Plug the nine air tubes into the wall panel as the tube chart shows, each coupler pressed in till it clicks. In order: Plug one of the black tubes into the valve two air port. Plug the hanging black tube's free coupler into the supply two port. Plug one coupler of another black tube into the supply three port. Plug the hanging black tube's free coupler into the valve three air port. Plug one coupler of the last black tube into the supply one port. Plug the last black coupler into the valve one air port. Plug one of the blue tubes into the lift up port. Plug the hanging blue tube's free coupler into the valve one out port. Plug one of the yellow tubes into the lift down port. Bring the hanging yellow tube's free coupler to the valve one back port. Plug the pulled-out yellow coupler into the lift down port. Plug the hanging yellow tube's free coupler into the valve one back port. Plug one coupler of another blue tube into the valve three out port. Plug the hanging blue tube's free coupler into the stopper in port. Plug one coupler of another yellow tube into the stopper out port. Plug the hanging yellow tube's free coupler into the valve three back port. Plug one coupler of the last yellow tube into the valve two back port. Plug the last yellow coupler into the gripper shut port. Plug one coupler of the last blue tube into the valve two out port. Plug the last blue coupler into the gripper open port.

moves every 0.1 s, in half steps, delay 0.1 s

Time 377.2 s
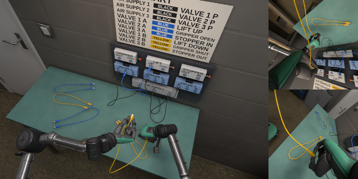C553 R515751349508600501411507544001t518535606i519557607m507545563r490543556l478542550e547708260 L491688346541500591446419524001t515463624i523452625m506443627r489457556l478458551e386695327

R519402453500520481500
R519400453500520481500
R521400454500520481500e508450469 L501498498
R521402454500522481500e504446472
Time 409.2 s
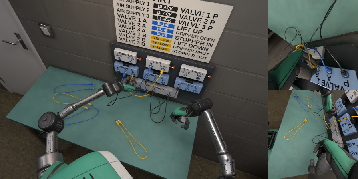C553 R554720356512595472437529572012t517528607i517566608m507544574r490541566l479539559e584694278 L492718432534506594446419525002t515461624i525442625m506444625r490457556l478458551e393712355

hold
L498498503t502486495i498508497m500506497r499500501
L497498501t501495498i498503499m500501499r499500503l501502502
L497500498503500499500t500504500i499498500m500496500r500502507l500501504
L496502495506500499500t500508501i500496500m500494501r500502508l500502505
L495502490508502498500t500508501i499497500
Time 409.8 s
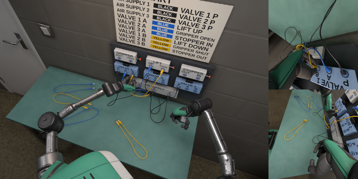C553 R554720356512595472437529572012t517528607i517566608m507544574r490541566l479539559e584694278 L492718432534505594446419524005t515462624i524441626m506442625r490458559l478460553e393712355

L494500487507502497500i499497499m500497500r500501503l501500502
L497498491504500498500t500502500r500500502l501500502
Lr500500501
Lt500499500r500500501l500500502
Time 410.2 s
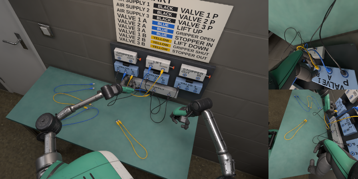C553 R554720356512595472437529572012t517528607i517566608m507544574r490541566l479539559e584694278 L491718431535500594445419521017t515469624i523437625m506437625r490460565l479461557e390713354

Li500501500l500500502
L499500497
hold
Li501501501
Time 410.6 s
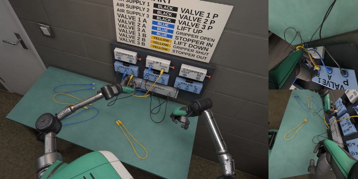C553 R554720356512595472437529572012t517528607i517566608m507544574r490541566l479539559e584694278 L491718430535500594445419521016t515468624i523437625m506437625r490460566l478461559e390713354

Li501499501
Lt500495500i500504500m500505500
L499500502i500506500
Lt500495500i500506500m500505500
